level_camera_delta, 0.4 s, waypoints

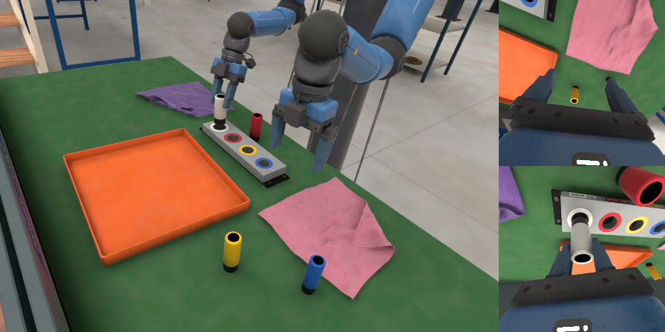R -43 448 921, -19 94 -28, 83 0 -56, 38. L 129 354 534, 0 100 0, 73 0 -68, 94. Base. Camera 569, 6 60 80, 99 -10 0

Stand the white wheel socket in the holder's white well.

R500532499500500500490 L500500500 B500500500
